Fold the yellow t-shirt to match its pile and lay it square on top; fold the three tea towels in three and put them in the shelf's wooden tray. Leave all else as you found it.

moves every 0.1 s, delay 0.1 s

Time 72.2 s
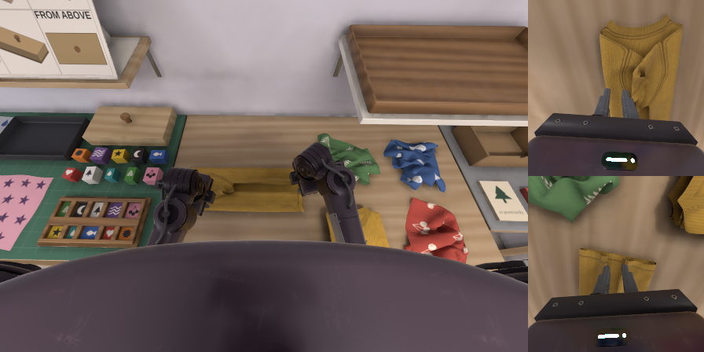C562 R531656326500599514525513404018e554619235 L454655311500599516525484595017e434615215 E500562

R498499499500487498497 L501498506502513503500
R498499499500486498500 L501498507502514503500
R499499500500485498500 L501498508502514502497
R499499500500485498500 L501499508502515502500
R499499499500484498496 L501499509502516503500
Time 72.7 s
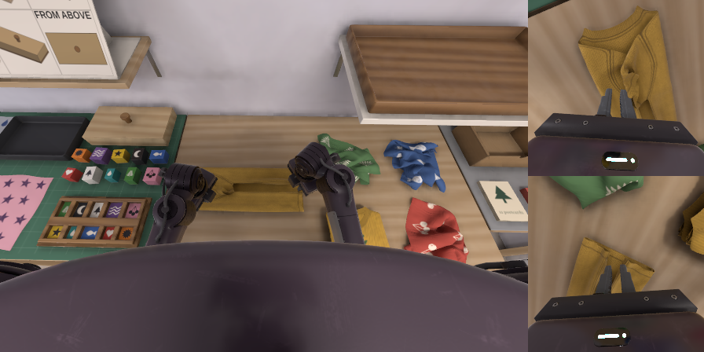C562 R530656326500599514550512414015e552619236 L454654315500598520549483585014e436616217 E500562

R499499499500484498500 L500499512501516504500
R499500500500484498500 L501500514501517504500
R499500501500484498500 L501500516501518504500
R499499500500484498500e492500504 L501500518501518504500
R499499500500484498500 L501501518502517504500
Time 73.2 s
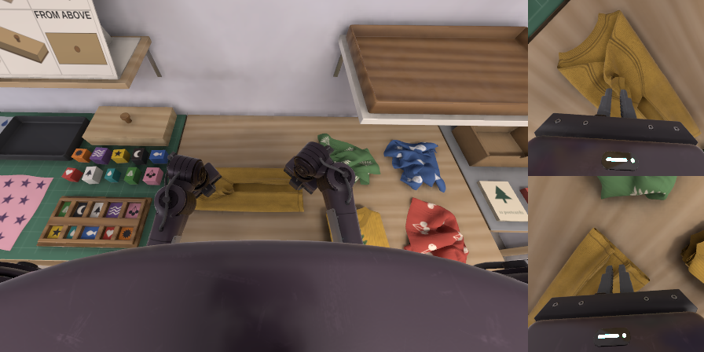C562 R529656326500599514574509434011e550619237 L455654323500598522575486564014e439617223 E500562

R499499500500484498497 L501501518502517504500
R499499499500484498500 L501501517501517504500
R500499499500484498500 L501501515501517504500
R500500500500484497500 L500502512501516504500
R499500500500484497496 L500502509502516504500
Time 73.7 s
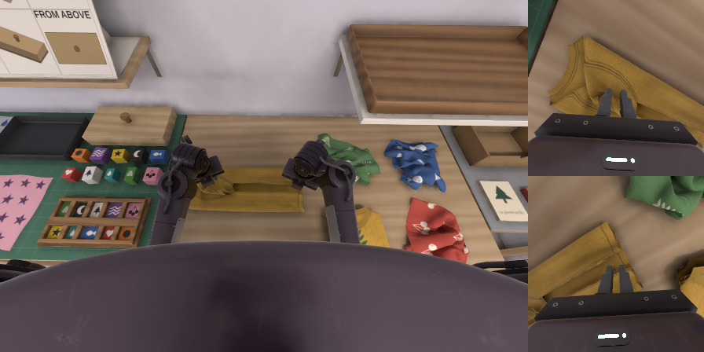C562 R529655327500599514591506460011e547619238 L455655333500597524593491536014e442619232 E500562

R500499500500485498500 L501502506502515504500
R500499500500486499495 L500502503501513503500
R500499500500486498500 L500504500500510502500
R500499500500486498500 L500505499500507502500
R500500500500489499500 L501507499500506502500
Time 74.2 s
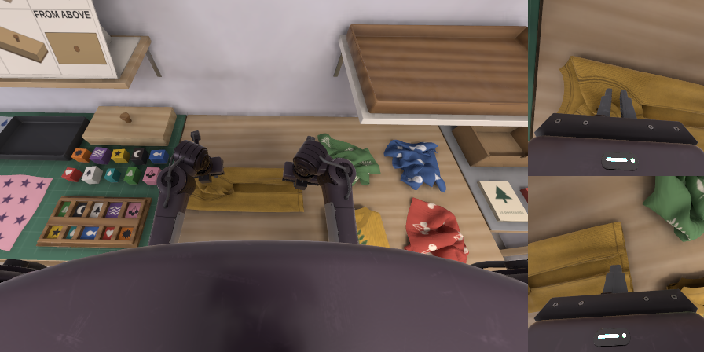C562 R529655327500599514599502488000e545618239 L455657336500597526599497510014e442619234 E500562

R500502499500494499500 L501507499500506502500
R500505499500497499500 L500507499501505501500
R501508500 L500506499501504501500
R501509500 L500503495
R501510500 L500501490
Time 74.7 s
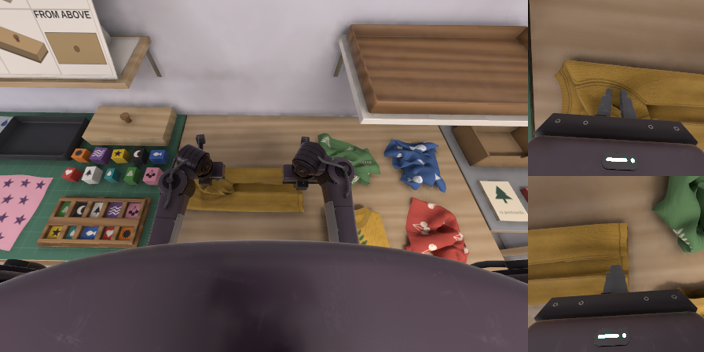C562 R529658327500599513600500500000e546619240 L455661336500597526600500500014e440619234 E500562

R500509499 L500500486
R500507499 L499500485
R500504499 L499500483
L499500482
L499500480
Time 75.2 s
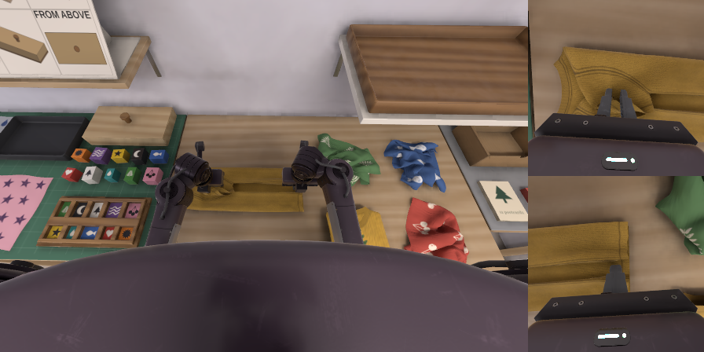C562 R529662328500599513600500499000e551619241 L455662329500597526600500500014e438618227 E500562

L499500479
L499500478
L499500478
L498500481
L498500485
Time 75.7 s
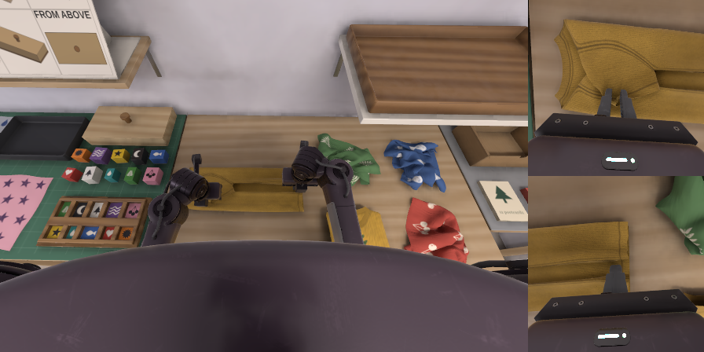C562 R529662328500599513600500499000e551619241 L454662318500596526600500500014e435615216 E500562

L497496490
L496492494
L495490497
L494490499500500500497
L492493502
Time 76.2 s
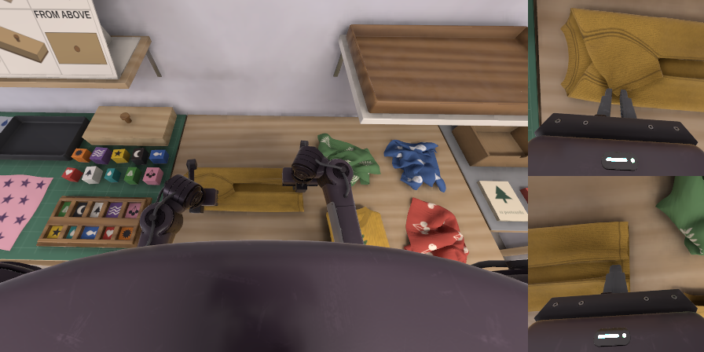C562 R529662328500599513600500499000e551619241 L452659313500597526600500500014e437613211 E500562

L489497505500500500495
L486499508
L484499510
L483499512
L483499512500500500491
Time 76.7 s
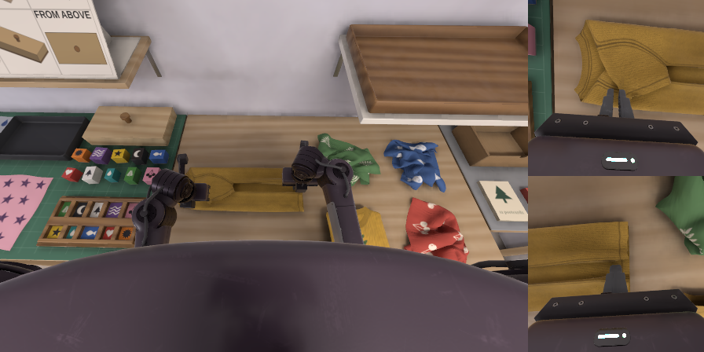C562 R529662328500599513600500499000e551619241 L445658317500597526600500500009e447615214 E500562

L483500512
L483501513
L485505513500500501500
L487508512
L489509511
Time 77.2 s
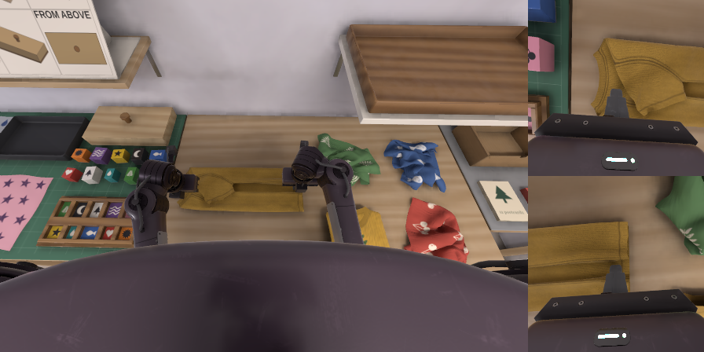C562 R529662328500599513600500499000e551619241 L436659324500597526600500499000e452617223 E500562

L492508508
L495505504
hold
hold
hold
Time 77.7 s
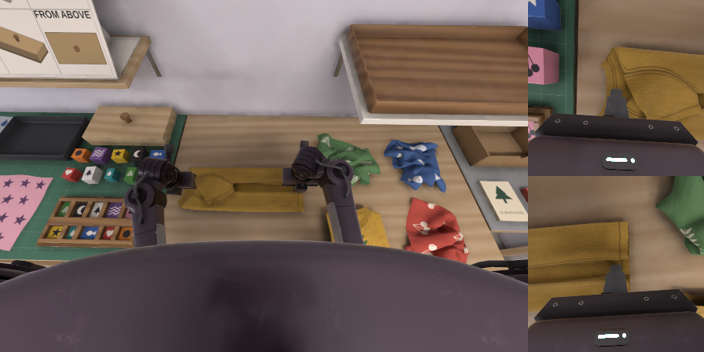C562 R529662328500599513600500499000e551619241 L432663328500597526600500499000e451618227 E500562

R500502500 L501501499
R500504500 L502504499
R500506499 L503506499
R501506499 L502506499
R501506499 L501505499
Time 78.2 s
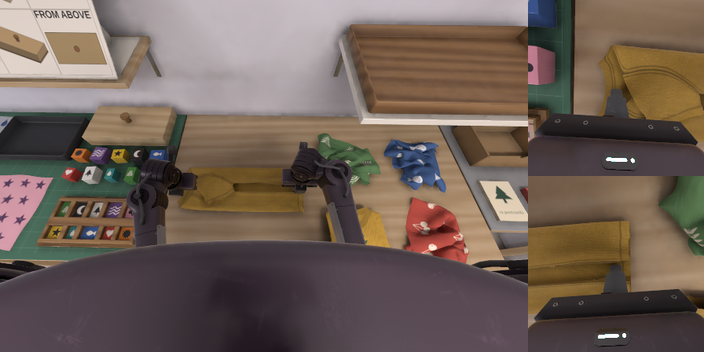C562 R529664328500599513600500499000e553619241 L433665328500597526600500499000e449618227 E500562

R500505500 L502505498
R501503503501497500500 L502503495500498499500
R500501507501495500500 L501502491500495498500
R500501509500494499500 L501502489500494498500
R500500510500494499500 L502501488499494499500
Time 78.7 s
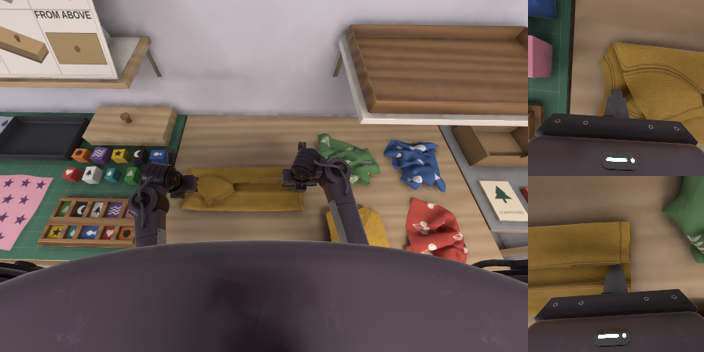C562 R528666330500599514600499504000e556619244 L433666326500596526600499504000e449618225 E500562

R500500512500493499500 L502501486499493498500
R500500513500492499500 L503501485500492498500
R500501513500492499500 L504501484500492498500
R500500513500491499500 L505501484500491497500
R499500514500490499500 L506501483500491497500
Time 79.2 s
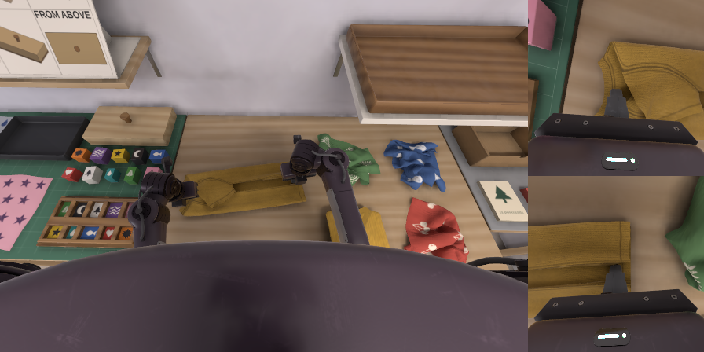C562 R528666337500599514598497518000e555619251 L435666319500596526598495518000e450616217 E500562

R498501515500490499500 L506501483499491497500
R498500515500490498500 L507502482499490497500
R498500515501490498500 L509502481500489497500
R497500516501490499500 L510501480500489497500e488491480
R496500516500489499500 L511502481499489497500e487491482
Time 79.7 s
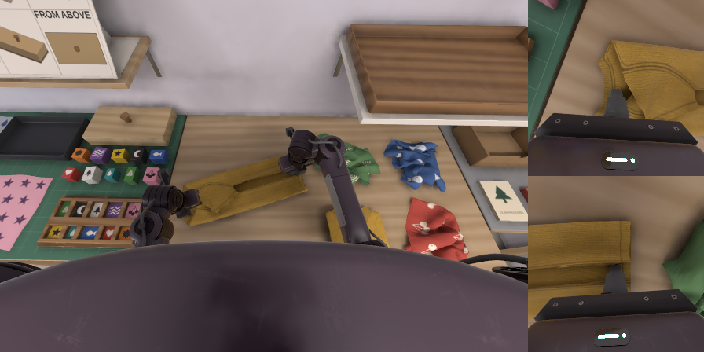C562 R527666346500599514593495537000e556616260 L439666310500596527593490536000e450612208 E500562

R495500516500489498500 L512502481499489497500
R496500515500490498500 L512502482500490497500
R497500509500493499500 L508502488500494498500
hold
hold
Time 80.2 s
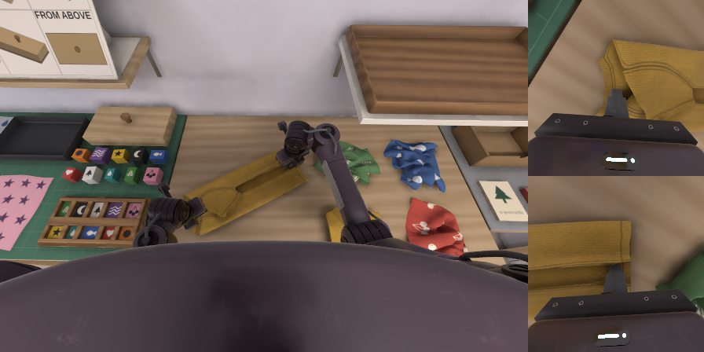C562 R525666353500599513585493552000e557613270 L444666303500596526586486550000e444607198 E500562

L501502498
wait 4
R497500506501495500500 L507502492499495498500
R494500513501490499500 L513501484499490497500
R493500515500489498500 L515501481500488497500
R492500514500488498500 L516501482500488497500
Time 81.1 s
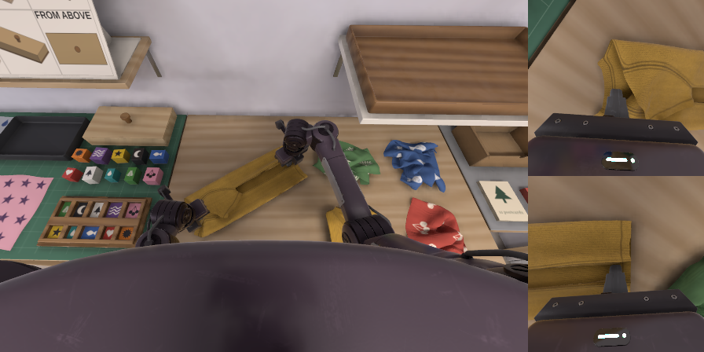C562 R524666356500599514581492558000e558611274 L446666300500597526581485556000e440605196 E500562

R491500514500488499500 L518501482500488497500
R491500513500488499500 L520501483500488496500
R490500512501488499500 L521501484500488496500
R490500512501488499500 L522501484500488497500
R490500511500488498500 L522501485500489497500
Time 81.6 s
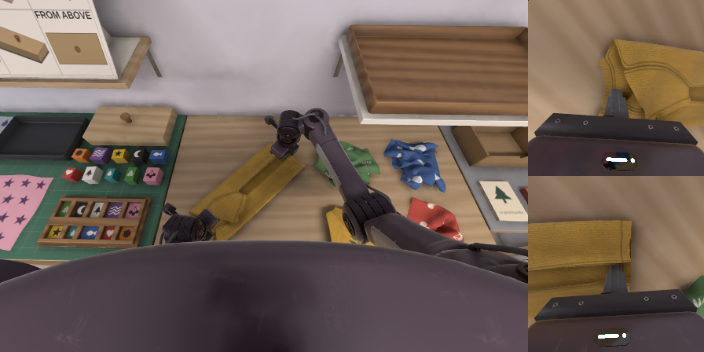C562 R519666364500599514565490575000e558605284 L456666291500597526565480573000e421600195 E500562

R489500510500489498500 L523501486499489496500
R488500509501489499500 L524501487499488496500e476508539
R489500508501488499500 L524501488500488497500e478511548
R489500508500489499500 L523501489500489497500e488512549
R489500507500489499500 L525502490499489497500e498513550
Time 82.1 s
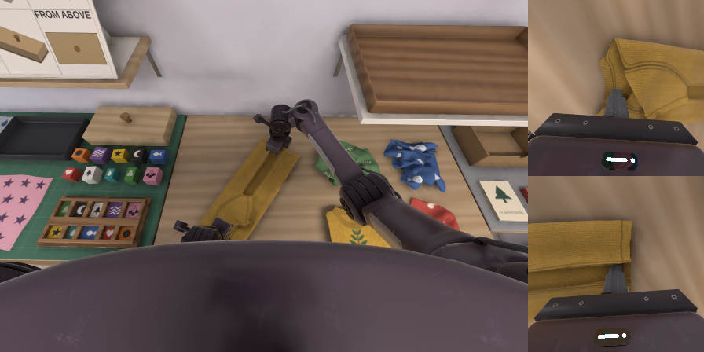C562 R513666369500599514546487588000e556598292 L468666285500596526547477585000e404603215 E500562

R489501505500489499500 L525501490499490497500e502512556
R489501504500490499500 L524501491500490497500e506509559
R489500503500490499500 L523501492500490498500e508506558
R489500503500490499500 L523502493499490498500e513502553
R490501502501491499500 L523502493499491498500e515501541
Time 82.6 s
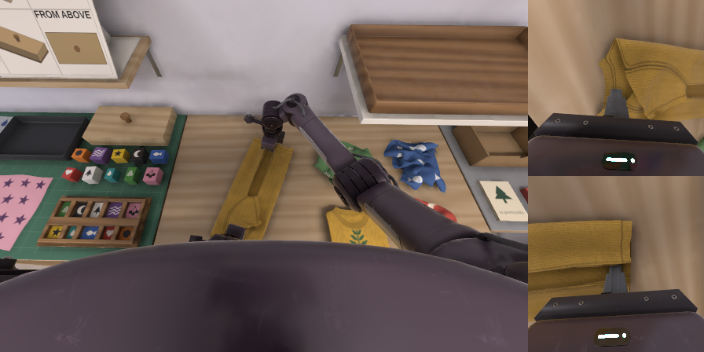C562 R507666373500599513527487595000e551592297 L480666281501596527528474593000e404607246 E500562

R491500501501491499500 L522502493499492498500e516502530
R491500500500492499500 L522502494499492498500e516504518
R492501500500493499500 L521502495500492498500e515504511
R492501500500493500500 L519502495500493498500e514505504
R492501499500493500500 L518502496499493498500e513506500
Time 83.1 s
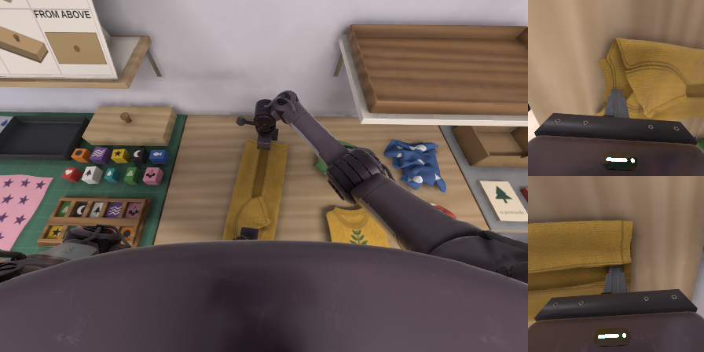C562 R502666374501599514511486598000e547588299 L491666279500596526511474596000e412607265 E500562

R493501498500494499500 L516502497500494498500e512506499
R495501498500495500500 L514502498500495498500e512505499
R497501498500497500500 L509502498e508505497
R499501498 Le503504495
hold
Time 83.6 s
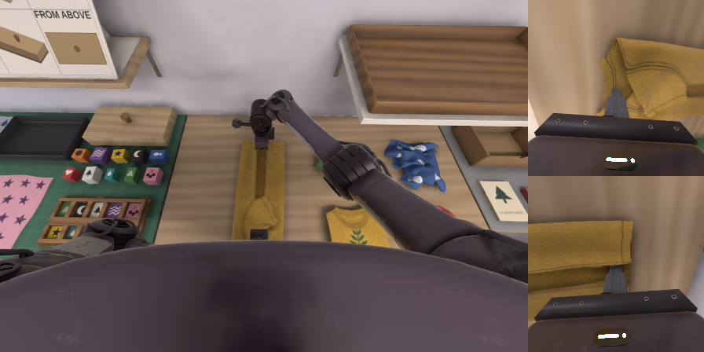C562 R498666374501599514501486599000e544586300 L497666278500597526501474597000e418608268 E500562

hold
hold
R500497498500500501500 L502496498500500500510
R500492498500500501510 L501490499500500500508
R501489498500500500506 L501484500
R501487498500500500507 L500482500500500500510
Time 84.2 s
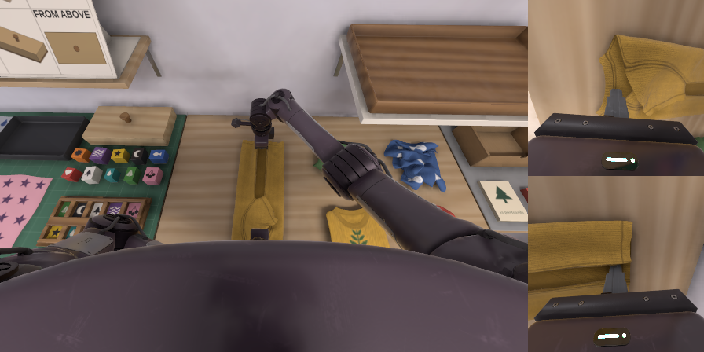C562 R498665374500599514500486599000e545586300 L498664278500597526501474597000e418607271 E500562

R501487498 L500482501
R502489498500500501511 L499484502500500500504
R504493498499500502500 L498487504499500499500
R505496497498500503517 L497490507499500498505
R508496497497500505500 L496492511499500497500e487506478
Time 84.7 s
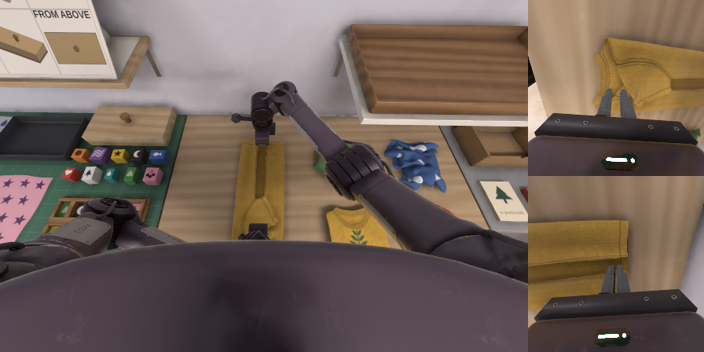C562 R499659373499599513500487599010e546586300 L497655279501597525501475597014e417602277 E500562

R512497497497500506508 L494493517499501497505e486511467
R516497497496500506500 L491493523498501497500e489514460
R517498497496499506508 L490493529498501497505e497516456
R517498497497499506500 L488494535499501497500e506518453
R517499497496500506507 L486495540500500497504e517519456
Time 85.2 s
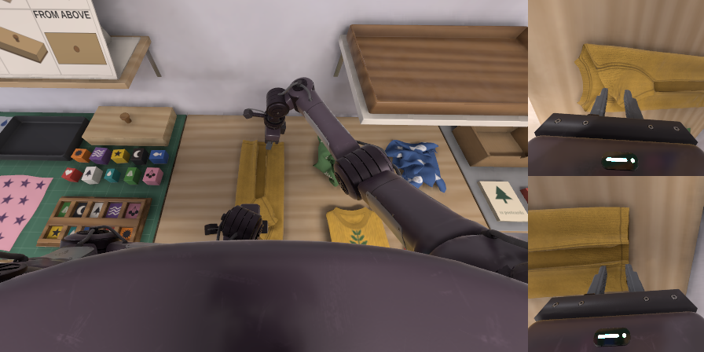C562 R505658373488599507501493600035e552587300 L493652291507597522501478598029e412608260 E500562

R515498498496500506500 L485496543499500497500
R512498498497500506500 L484496546499501497505
R508500498498500504500 L484496548499501498500e540513487
R511501500499500502500 L485497547499500498503e541510497
R511502501 L488498546500500498500
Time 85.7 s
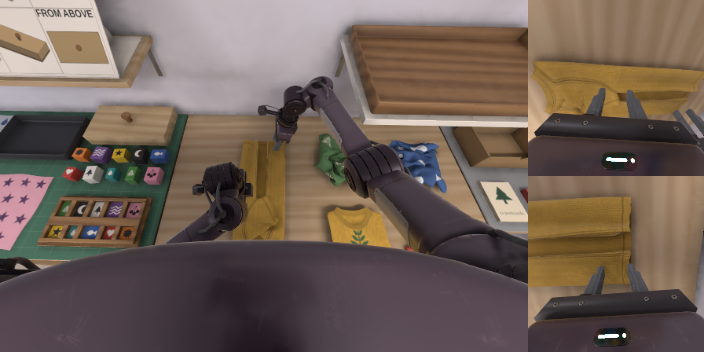C562 R513658372479598500501500600042e558587301 L485649315513597519501481598038e428617244 E500562

R512503502500501501503 L490498544500500498503
R512503502 L492498540499501499500
R512503502500501500500 L494497534500501499500
L499497520
R511501501
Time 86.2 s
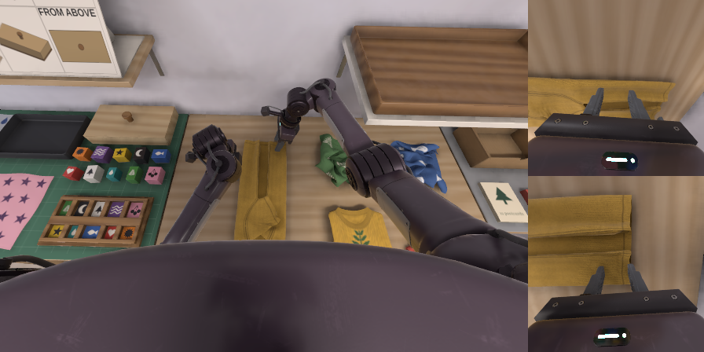C562 R515659372478597500500500600043e560586302 L478649338518597516501483599044e447618252 E500562

hold
L505499500
hold
hold
hold
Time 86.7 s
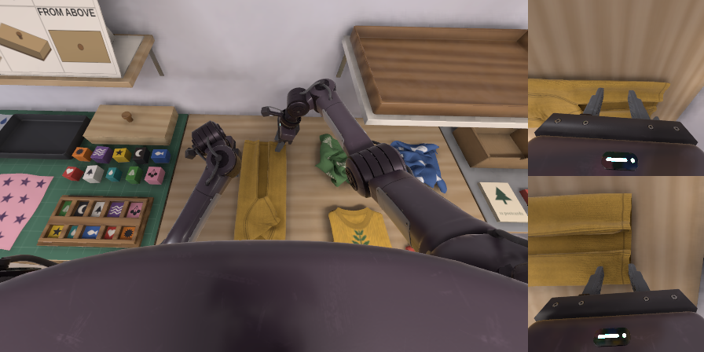C562 R515660372478597500500500600045e560586302 L478649339518597517501482598044e448618253 E500562

hold
hold
L506498500
L508498500
L508498500
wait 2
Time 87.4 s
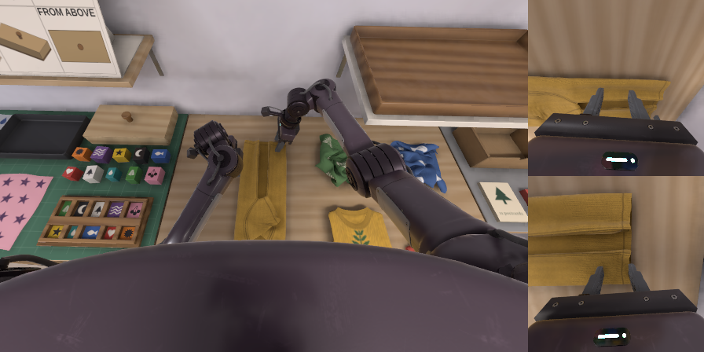C562 R515660372478597500499500600045e560586301 L479649340518597517501482598044e448618254 E500562

hold
R509500500501501498500
R507499499501501496500
R502498498502501495500
R497497498503501494500
R493498496503501493500
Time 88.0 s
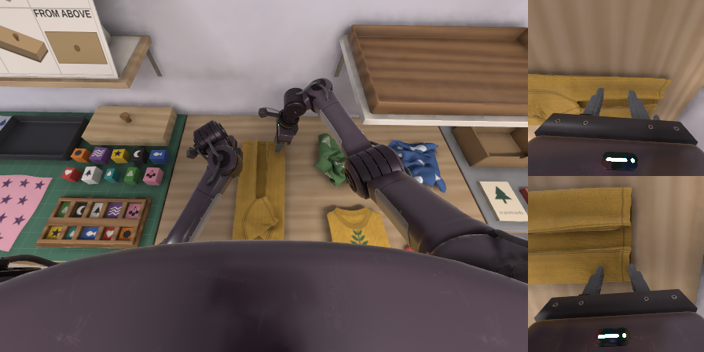C562 R513660372482598502500498600045e557587300 L478649339518597517501483598044e446618253 E500562

R489497494503500493500
R489497495502500494500
R493498496502500495500
R497498498
R500499498500500499500
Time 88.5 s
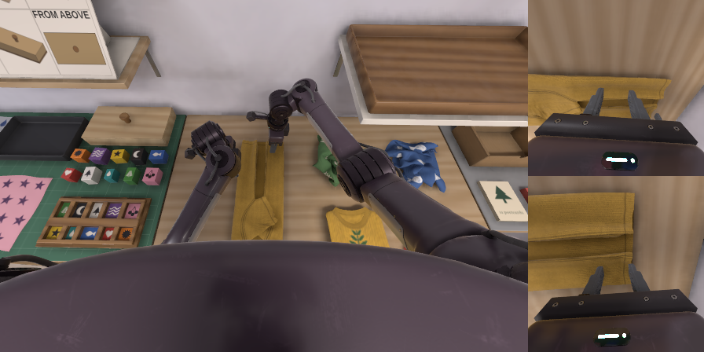C562 R508659370494600507501493600045e553588299 L476649339518597517501482598044e445618252 E500562

hold
hold
hold
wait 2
R501499498
hold
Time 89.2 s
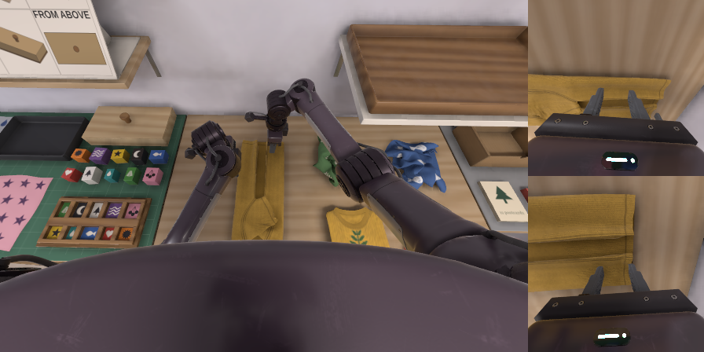C562 R508659370495600507500493600045e552588299 L476649339518597517501482598044e445618252 E500562

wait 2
R500499499
R498498502502500500500
R495497506503499500500e497501499
R494496510505498500500e495504497
R492494513506498500500e494506495
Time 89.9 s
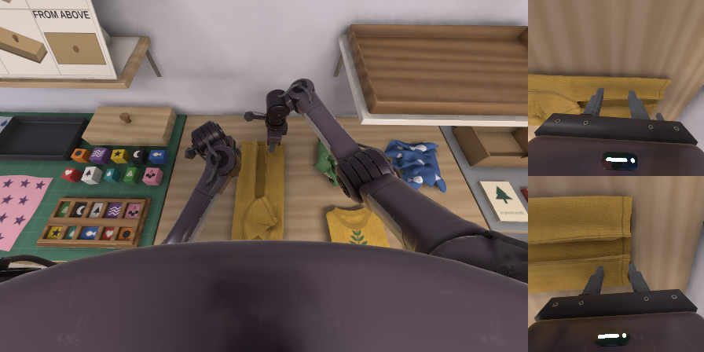C562 R507658372495599509500491600045e551589299 L476649339518597517501482598044e445618252 E500562

R493492516506498500500e493507493
R497492515506498499500e492508492
R501490513505499498500e493509491
R506491509e492510490
R509494504500501499500e491511489
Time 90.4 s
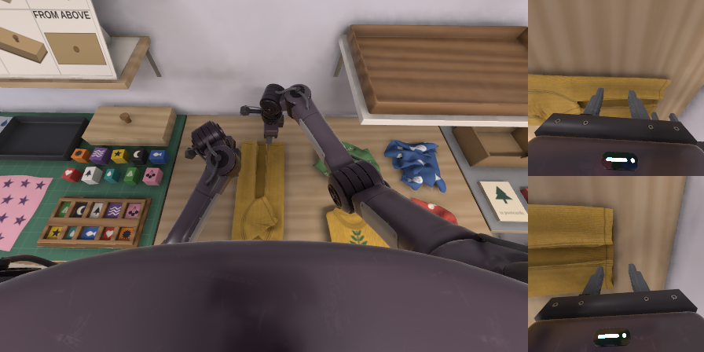C562 R505655380496598518496482598045e548594294 L476649339518597517501482598044e445618252 E500562

R513496498497502499500e491510488
R515498492495502500500e491509489
R515499487493501501500e492507490
R513501484492501503500e492506491
R510502484493501504500e493504493
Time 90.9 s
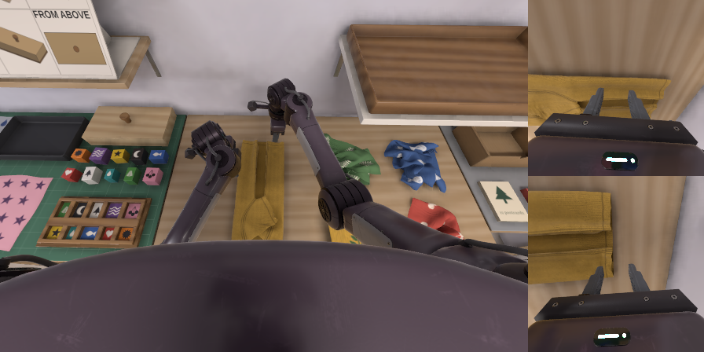C562 R511653379496599511499489599045e543600287 L476649339518597517501482598044e445618253 E500562

R508502485494501503500e495503495
R506501488495500502500
R504501492497500502500
hold
R500499498
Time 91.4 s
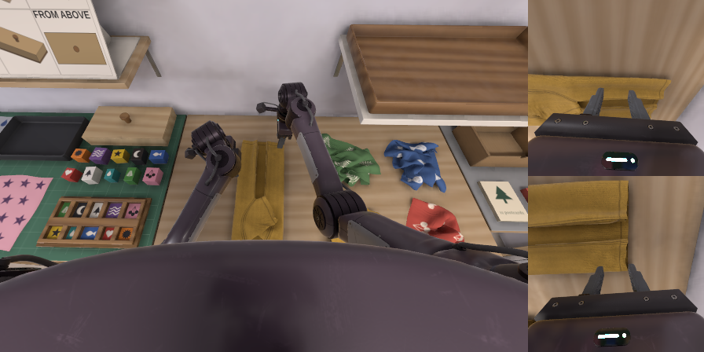C562 R515654372490599500501500600045e541603283 L476649339518597517501482598044e445618253 E500562

hold
hold
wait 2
R501499500
hold
hold
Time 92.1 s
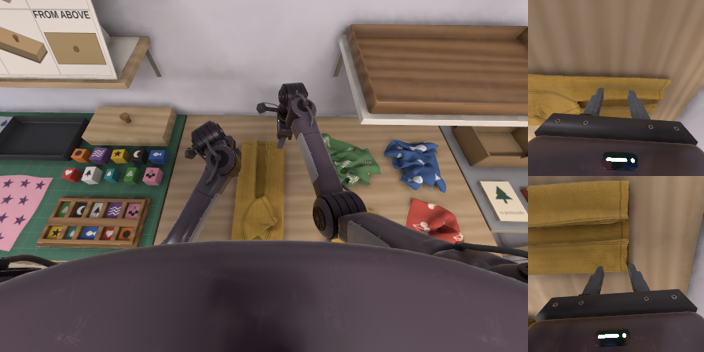C562 R515654372489599500501500600045e541603283 L476649339518597517501482598044e445618253 E500562

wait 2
L500499501500502501500
L500498505501506502500
L499497509503510503500
L499496512504515505500
L499495516505520507500
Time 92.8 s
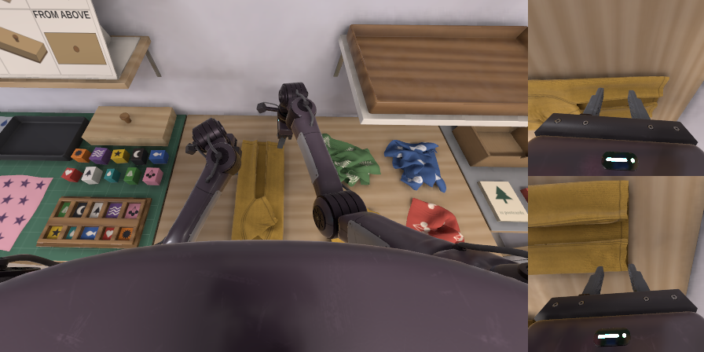C562 R515654372490599500501500600045e541603283 L476648342516597518510481598044e445618254 E500562

L499494521506524508500
L500493524507528509500
L501491526508532510500e508494520
L502490529508536512500
L503489531508539513500
